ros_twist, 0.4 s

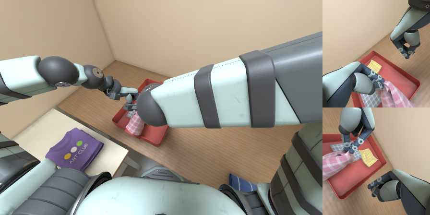R 338 29 251, -23 -1 -97, 95 -22 -22, 0, tips 14 42 100, 23 42 105, 4 34 102, -8 34 51. L 385 140 253, -30 -23 -92, -85 51 15, 0, tips 11 -33 105, 21 -39 105, 4 -42 105, -8 -36 47. Base. Head 5 55. Camera 125 12 638, 57 5 -82, 9 -100 0

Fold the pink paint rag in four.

right_twist: {linear: {x: 0.000, y: -0.001, z: 0.000}, angular: {x: 0.00, y: 0.00, z: 0.00}}
right_gripper: {position: 0.000}
right_thumb: {thumb_x: 0.000, thumb_y: 0.000, thumb_z: 0.000}
right_index: {index_x: 0.000, index_y: 0.000, index_z: 0.000}
right_middle: {middle_x: 0.000, middle_y: 0.000, middle_z: 0.000}
right_ring: {ring_x: 0.000, ring_y: 0.000, ring_z: 0.000}
left_twist: {linear: {x: 0.000, y: -0.001, z: 0.000}, angular: {x: 0.00, y: 0.00, z: 0.00}}
left_gripper: {position: 0.000}
left_thumb: {thumb_x: 0.000, thumb_y: 0.000, thumb_z: 0.000}
left_index: {index_x: 0.000, index_y: 0.000, index_z: 0.000}
left_middle: {middle_x: 0.000, middle_y: 0.000, middle_z: 0.000}
left_ring: {ring_x: 0.000, ring_y: 0.000, ring_z: 0.000}
cmd_vel: {linear: {x: 0.005, y: 0.046}, angular: {z: 0.047}}
head: {pan: 0.00, tilt: 0.00}
